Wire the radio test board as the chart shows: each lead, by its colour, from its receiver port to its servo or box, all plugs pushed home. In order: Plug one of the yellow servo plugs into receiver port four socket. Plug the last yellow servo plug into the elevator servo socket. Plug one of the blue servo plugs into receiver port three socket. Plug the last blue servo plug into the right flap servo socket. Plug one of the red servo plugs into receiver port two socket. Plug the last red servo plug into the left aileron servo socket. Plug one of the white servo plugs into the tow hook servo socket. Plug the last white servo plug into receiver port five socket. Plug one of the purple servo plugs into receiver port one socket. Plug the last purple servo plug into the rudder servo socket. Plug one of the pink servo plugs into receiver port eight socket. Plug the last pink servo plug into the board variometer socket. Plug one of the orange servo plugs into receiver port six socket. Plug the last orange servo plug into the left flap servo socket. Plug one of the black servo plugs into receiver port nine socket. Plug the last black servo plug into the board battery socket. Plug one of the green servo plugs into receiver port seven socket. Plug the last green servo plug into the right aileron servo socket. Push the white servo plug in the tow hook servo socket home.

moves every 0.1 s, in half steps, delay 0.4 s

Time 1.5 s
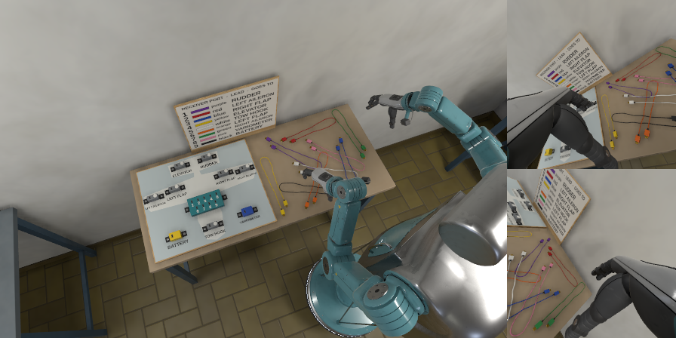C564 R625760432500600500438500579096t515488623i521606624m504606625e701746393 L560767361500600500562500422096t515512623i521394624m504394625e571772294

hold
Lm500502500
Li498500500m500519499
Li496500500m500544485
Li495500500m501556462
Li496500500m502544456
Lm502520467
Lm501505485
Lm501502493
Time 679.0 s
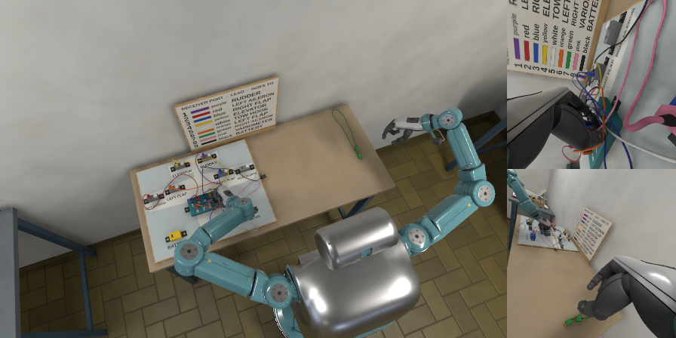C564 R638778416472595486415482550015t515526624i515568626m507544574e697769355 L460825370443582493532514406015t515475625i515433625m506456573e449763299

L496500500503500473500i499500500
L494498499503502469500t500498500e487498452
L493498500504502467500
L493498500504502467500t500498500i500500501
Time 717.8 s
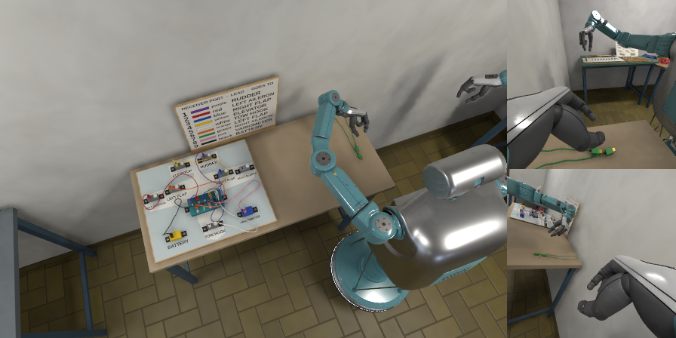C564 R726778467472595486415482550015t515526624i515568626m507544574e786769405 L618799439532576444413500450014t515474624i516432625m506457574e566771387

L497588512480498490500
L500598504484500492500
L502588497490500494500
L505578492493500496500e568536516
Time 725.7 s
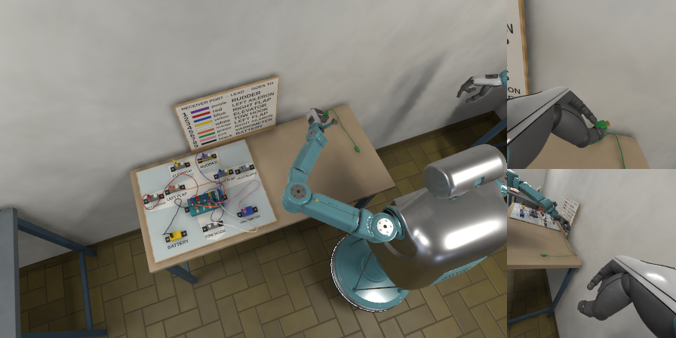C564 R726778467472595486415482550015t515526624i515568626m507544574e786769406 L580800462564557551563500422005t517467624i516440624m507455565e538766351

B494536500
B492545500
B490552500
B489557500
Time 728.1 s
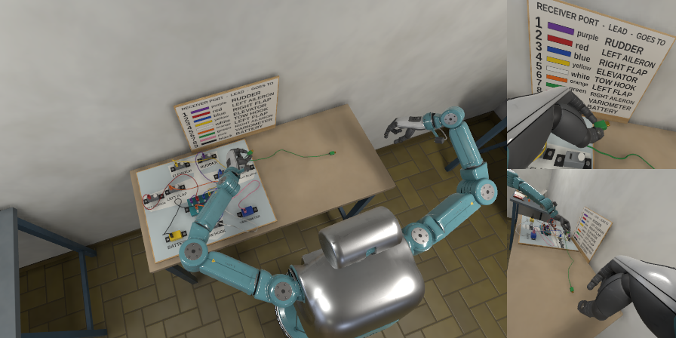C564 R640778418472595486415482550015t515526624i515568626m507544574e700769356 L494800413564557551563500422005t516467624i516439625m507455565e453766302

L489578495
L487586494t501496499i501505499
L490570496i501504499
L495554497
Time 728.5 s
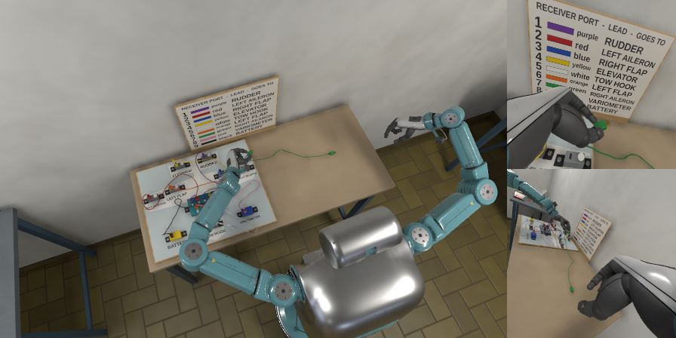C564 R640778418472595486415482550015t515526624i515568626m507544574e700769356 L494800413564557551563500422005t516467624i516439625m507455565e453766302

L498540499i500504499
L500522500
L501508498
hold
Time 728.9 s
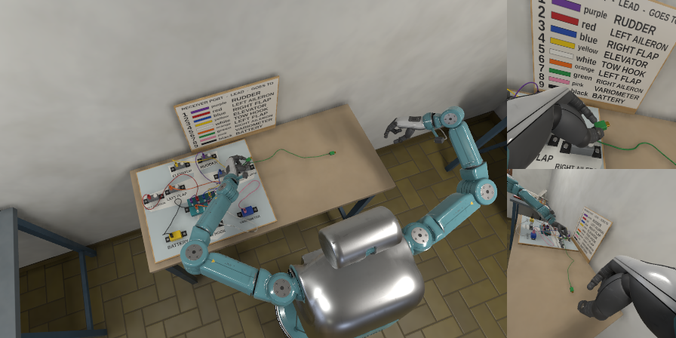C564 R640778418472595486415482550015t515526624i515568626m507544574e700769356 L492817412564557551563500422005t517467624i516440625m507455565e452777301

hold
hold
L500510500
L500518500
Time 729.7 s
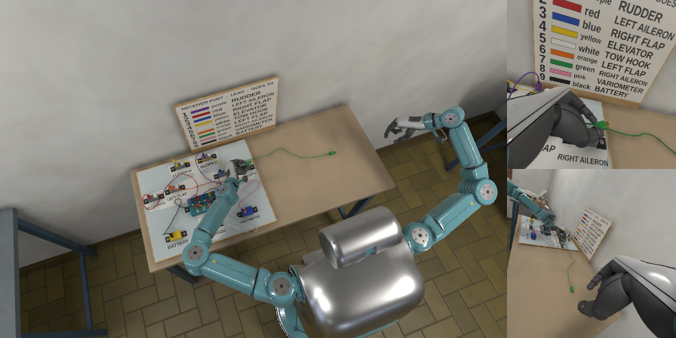C564 R640778418472595486415482550015t515526624i515568626m507544574e700769356 L492823411564557551563500422005t517467624i516440625m507455565e453781301

hold
Lt500495499i501506499
Lt500493498i501507498m500500499
Lt500492498i501508498
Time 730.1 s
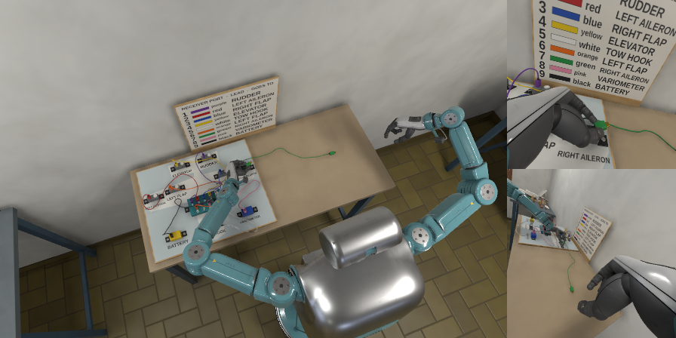C564 R640778418472595486415482550015t515526624i515568626m507544574e700769356 L492825412564557552563500422005t517467624i516440625m507455565e453781302

Li501509497m500500498
L500502500t500493498i501507498
L500504500t500495499i501505499
L500506500t499497499i500503499m500500501
Lt499498499m500500502
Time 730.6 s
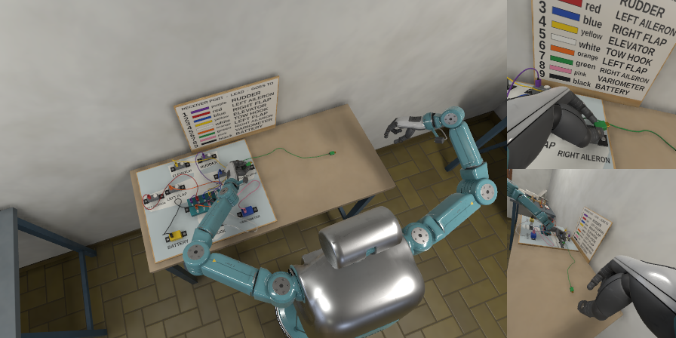C564 R640778418472595486415482550015t515526624i515568626m507544574e700769356 L492825412564557552563500422004t517467624i516440625m507455564e453781302

L499506502495500497500i500502499m500500503
L499508502493500496500t499499500m500501503
L500506500503500502500i500501500m500501504
L503504499513500510500t499499500
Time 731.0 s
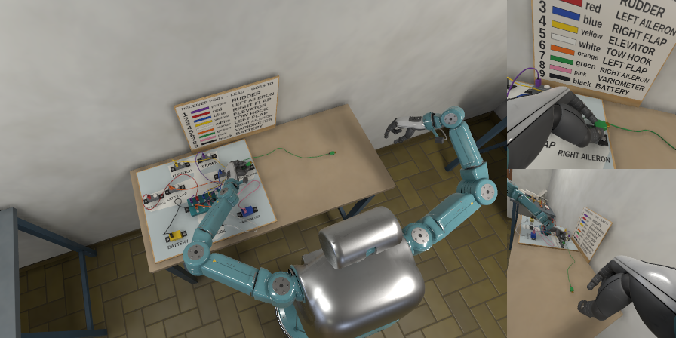C564 R640778417472595486415482550015t515526624i515568626m507544574e700769356 L492825412564557552563500422004t517467624i516440625m507455563e453781302

L501502498504500505500m499500503
L499500502493500493500i500501500
L499500502494500494500
L500500500502500501500m500500501
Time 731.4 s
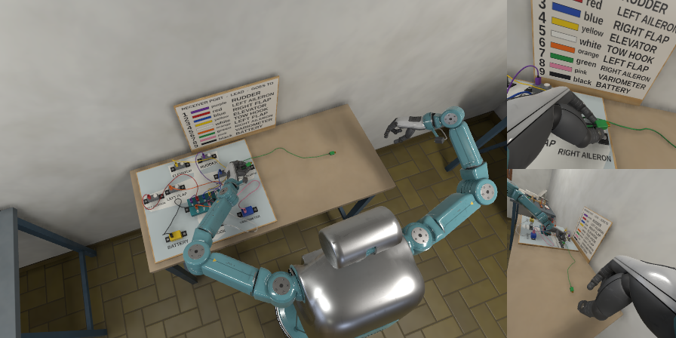C564 R640778418472595486415482550015t515526624i515568626m507544574e700769356 L492827412563557552563502422005t517468624i516439625m507457568e453783301

Lm500500501
hold
Lm500500501
hold
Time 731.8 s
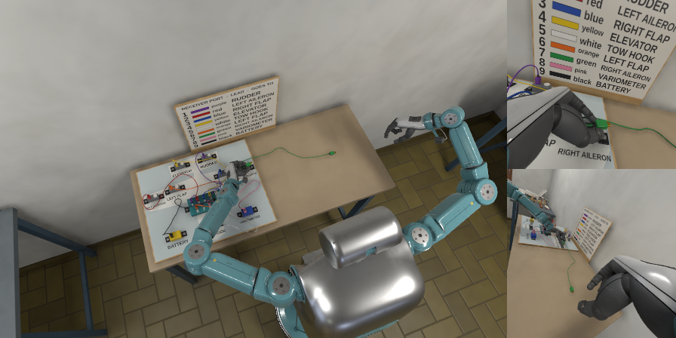C564 R640778418472595486415482550015t515526624i515568626m507544574e700769356 L492827412564557551563499422005t516468624i516439625m506457569e453782302

hold
L500494500t500496499i500504499
L500486500499500502500m500500499
L502482501494500510500
L502480504489502521500m500500498
L505482503486504527500e507444526
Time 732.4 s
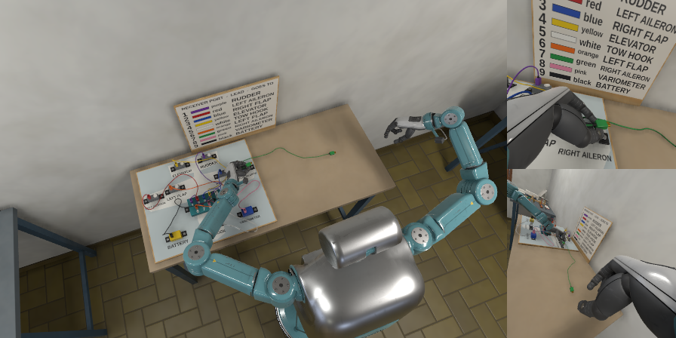C564 R640778418472595486415482550015t515526624i515568626m507544574e700769356 L492827412564557552563500422005t516468624i516439625m506457570e453782302

L505484503485506528500
L503484502482506529500
L503486502482504529500
L505486503484504530500
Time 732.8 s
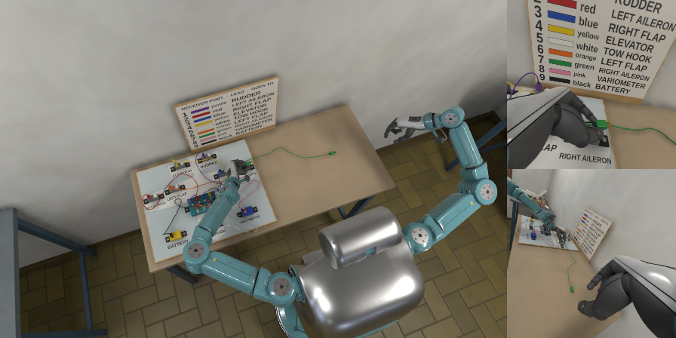C564 R640778418472595486415482550015t515526624i515568626m507544574e700769356 L492823412558566548562502422004t516467624i516440625m506457569e454774305

L505488503484504530500
L503488502482504529500
L505488503482504529500
L505488503484506530500e528462531
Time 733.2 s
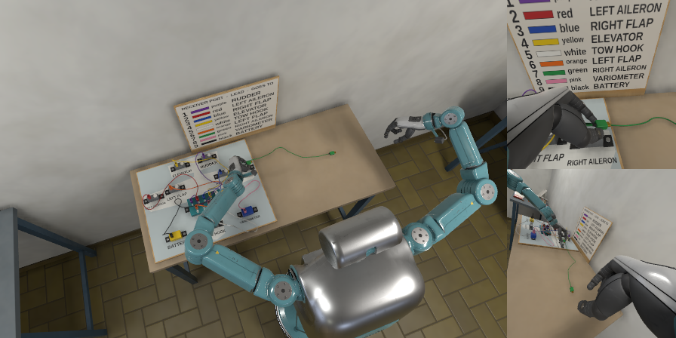C564 R640778418472595486415482550015t515526624i515568626m507544574e700769356 L492821412543582537558505419004t516467624i516440625m506457569e457764310

L505492503484506530500e533462535
L505492503483504527500e532468532
L505492503483504527500
L507496504484504530500
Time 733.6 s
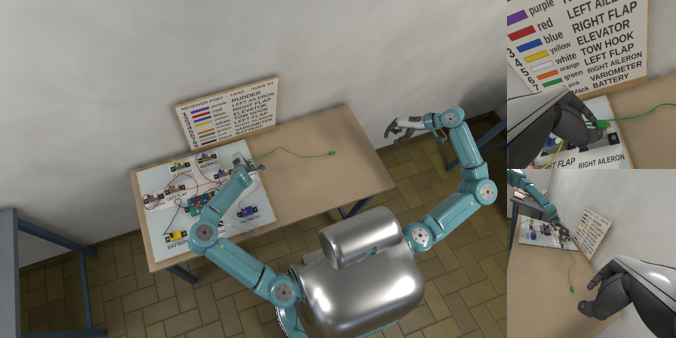C564 R640778418472595486415482550015t515526624i515568626m507544574e700769356 L493819412525594525554508416004t516467624i516440625m506457569e462757317

L506496506484504530500
L507496504484504530500
L506498501484504530500
L506500501483504527500
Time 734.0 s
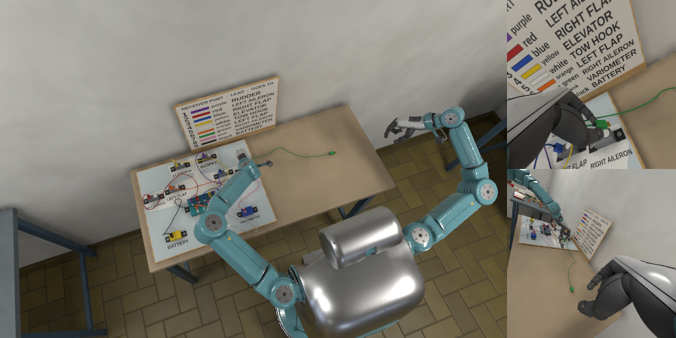C564 R640778418472595486415482550015t515526624i515568626m507544574e700769356 L493817412505599512549508413004t516467624i516440625m506457569e469751324

L505500503483506527500
L505500503484506530500e548490530
L505502503484504530500
L507502504485504528500
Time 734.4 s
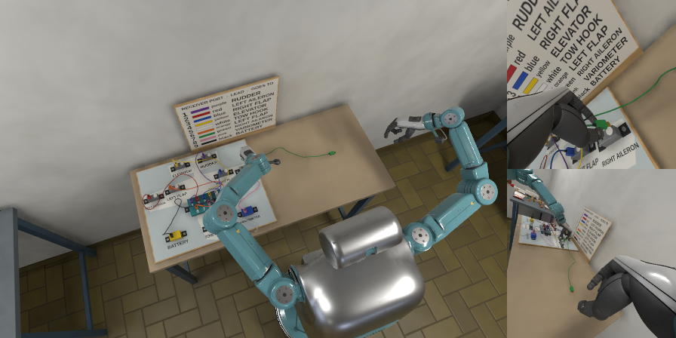C564 R640778418472595486415482550015t515526624i515568626m507544574e700769356 L493817412483598501545508411004t516467624i516440625m506457569e477748330

L505504503485504528500
L506506501484504530500e532522525
L506506501485504528500
L503504502489502517500e515522514
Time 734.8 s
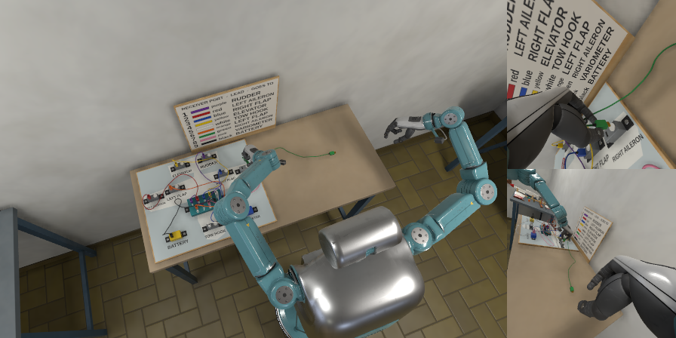C564 R640778418472595486415482550015t515526624i515568626m507544574e700769356 L494817413464593491540507409004t516467624i516440625m506457569e485747335

hold
hold
hold
hold
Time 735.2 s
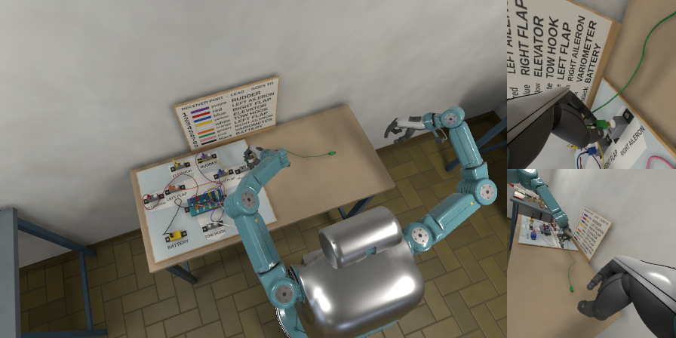C564 R640778418472595486415482550015t515526624i515568626m507544574e700769356 L494817413444581482536504407004t516467624i516440625m506457569e493751341

L500500500
hold
L500504500
L499508502
L499512502t501498499i500502499e493516500
L500512500e489518498
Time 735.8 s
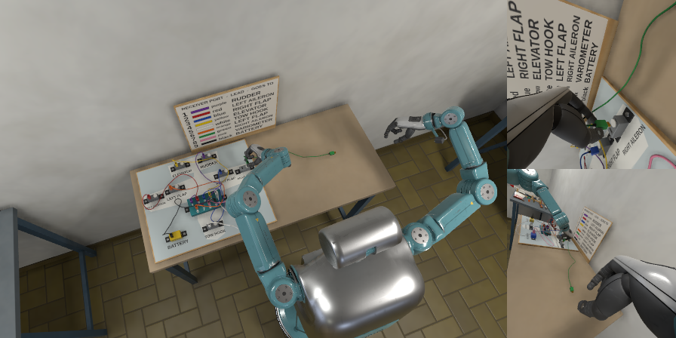C564 R640778418472595486415482550015t515526624i515568626m507544574e700769356 L494817413443580481536504407004t516467624i516440625m506457569e493752341

L500510500t500498500m500500501e493516500
L500506500t500498500i500501500e492512497
Le494514501
L500504500m500500501
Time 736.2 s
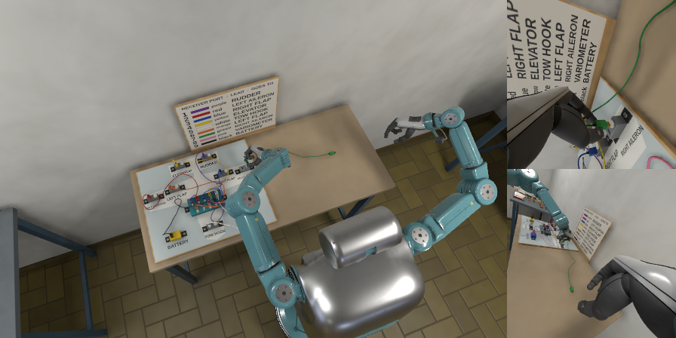C564 R640778418472595486415482550015t515526624i515568626m507544574e700769356 L494819413443580481536504407005t516468624i516440625m506457569e492755342

L500506500
Lm500500501
L500504500
hold
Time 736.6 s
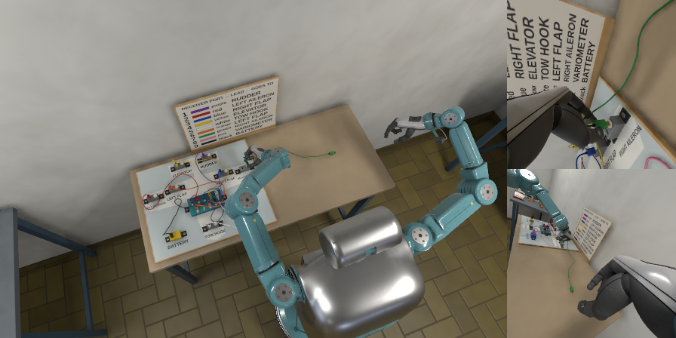C564 R640778418472595486415482550015t515526624i515568626m507544574e700769356 L494820413443580481536504407005t516468624i515439625m506457570e491757342

hold
hold
Lm500500501
hold
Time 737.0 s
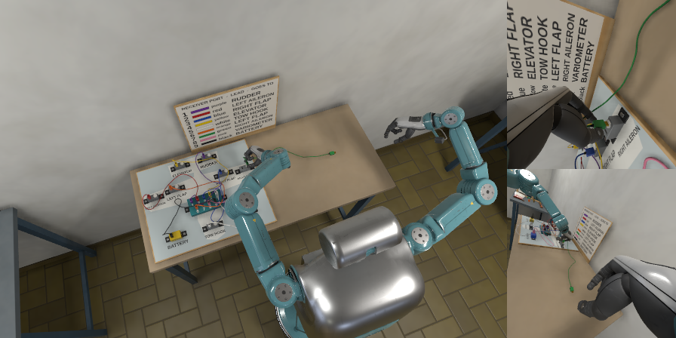C564 R640778418472595486415482550015t515526624i515568626m507544574e700769356 L494821413443580481536504407005t516468624i515439625m506457570e491757342

hold
Lt501495499i501505499
Lt501492498i501508498m500500497
hold
Lt501492498i501508498m500500497
Lm500500497
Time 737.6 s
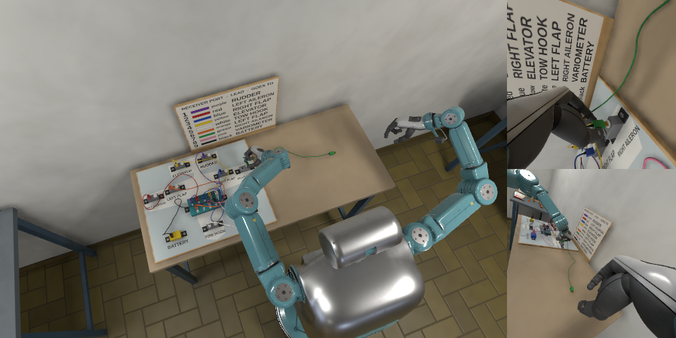C564 R640778418472595486415482550015t515526624i515568626m507544574e700769356 L494821413443580481536504407004t516467624i516439625m506457571e491757342

Lm500500497
L500498500m500500497
L498482499
L494462494m500499498
L483446485
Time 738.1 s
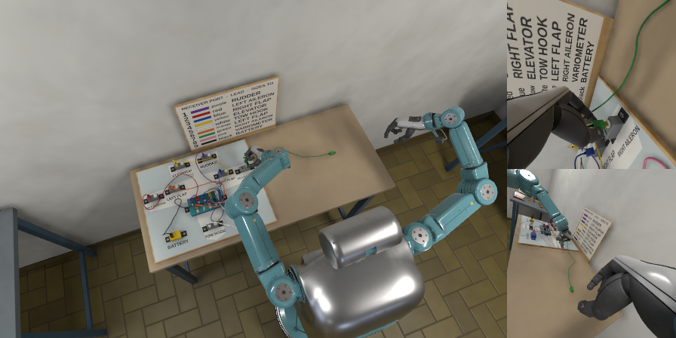C564 R640778418472595486415482550015t515526624i515568626m507544574e700769356 L494821413443580481536504407003t516467624i516440625m507457567e491757342

L472440473
L458442457500502500500m500499498
L445444445t500491498
L436454436497500501500i502509497
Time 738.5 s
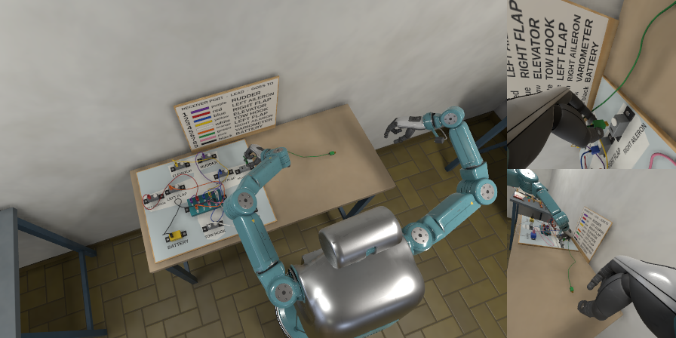C564 R640778418472595486415482550015t515526624i515568626m507544574e700769356 L492814411443580482536504407004t516467624i516440625m507456564e488753340

L434464433497500501500t500488497i502511497
L432474432t500490497i501509497
L430482431497500501500t500491497i501508497e444490423
L428488429e448494418
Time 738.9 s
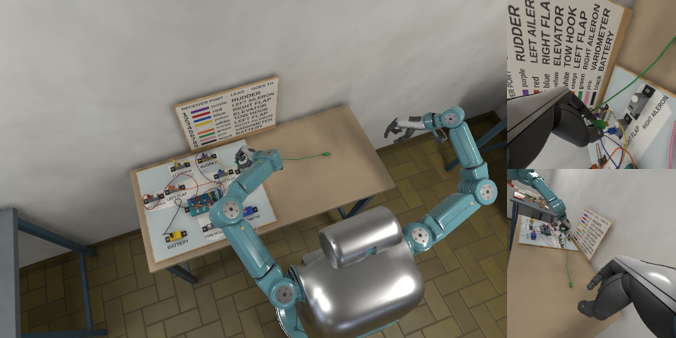C564 R640778418472595486415482550015t515526624i515568626m507544574e700769356 L481802401443580482534504406004t516467624i516440625m507455562e476746328

L428492429497500501500e448506413
L430498428499502502500e453512412
L430506428
L432518432497500501500
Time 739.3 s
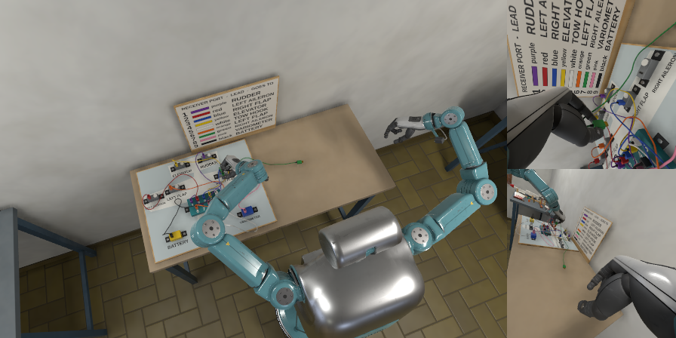C564 R640778418472595486415482550015t515526624i515568626m507544574e700769356 L466798386442580482534503406004t515466624i516440625m507455562e463744311

L440528441497500501500
L463520465
L489508488499500502500
L500500500
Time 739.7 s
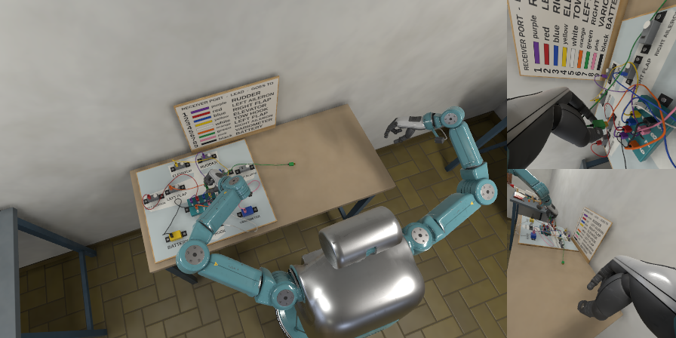C564 R640778417472595486415482550015t515526624i515568626m507544574e700769356 L451799370442579482533502406004t515466624i516440625m507455562e453749292

hold
hold
L500512500
L502524501
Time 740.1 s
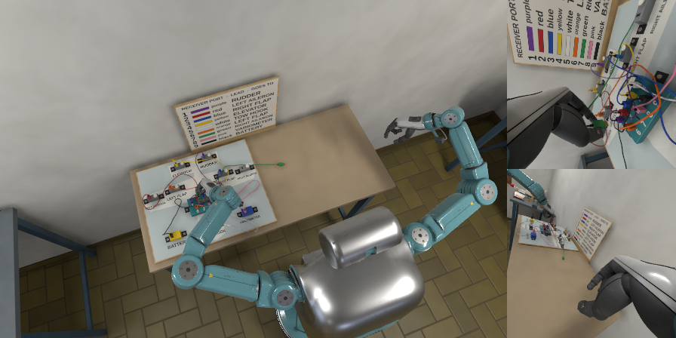C564 R640778418472595486415482550015t515526624i515568626m507544574e700769356 L446802366441578481532502405004t515466624i516440625m507455562e451753286

L502530501
L501530498
L501532498
L502534497e494522501
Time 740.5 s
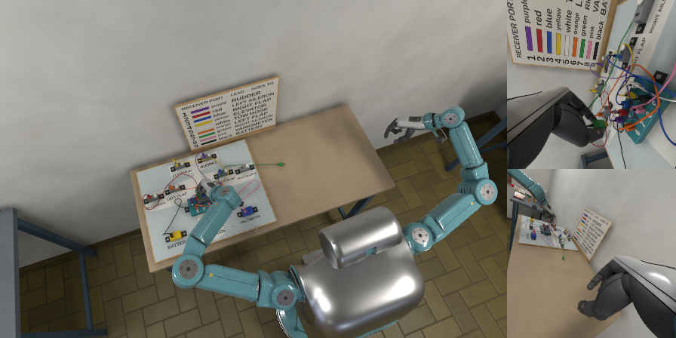C564 R640778418472595486415482550015t515526624i515568626m507544574e700769356 L446804366441578481533502406004t515466624i516440625m507455562e451753287

L503526495e493524496
L504520490e494518494
L503518488
L503518488
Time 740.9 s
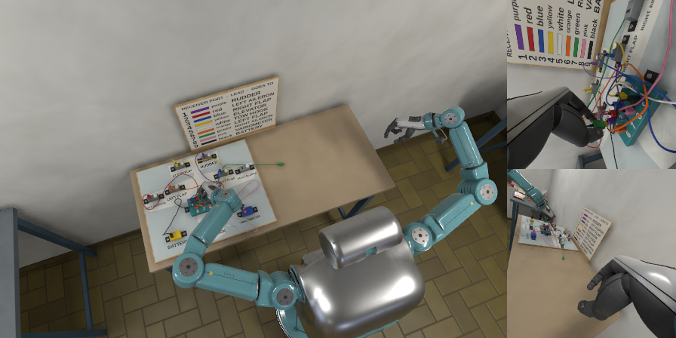C564 R640778418472595486415482550015t515526624i515568626m507544574e700769356 L446811366441578481533502405004t515466624i516440625m507455562e450757288

L503520492
L502518497
L500512500
hold
